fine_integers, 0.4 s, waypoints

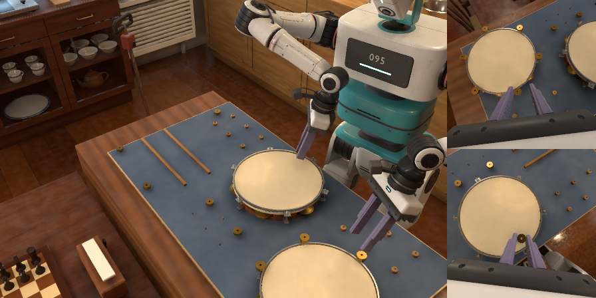R 362 -81 101, 18 -22 -96, -79 -62 -1, 24. L 536 237 117, 35 -20 -91, -50 -86 0, 44. Base. Camera 1224 536 953, -52 -58 -62, -72 69 -5
36191,-8054,10107,26969,-13115,3920,2360,53648,23748,11657,28681,-7765,6107,4404,0,0,0

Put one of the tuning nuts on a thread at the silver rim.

32177,-6680,9527,26416,-14084,3701,1356,53644,23762,11616,28696,-7762,6081,4404,-1,-4,1
